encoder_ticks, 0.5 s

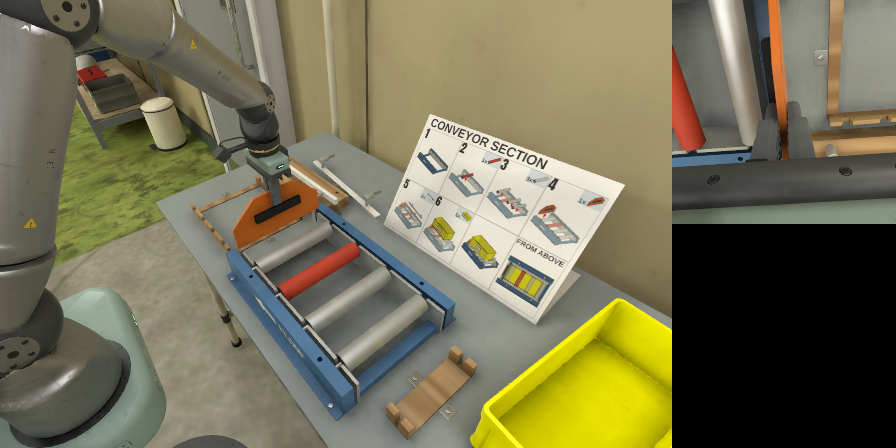R joints -6 27 17 108 -11 47 28, 497 168 166, 0 0 -100, -2 100 0, 6. Torso joints 537. Base. Camera 227 -476 657, 42 63 -65, 80 -60 -6
1978,2358,2246,3272,1926,2584,2367,6,537,0,0,2048

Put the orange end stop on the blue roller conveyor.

1976,2365,2244,3272,1924,2575,2369,0,537,0,0,2048
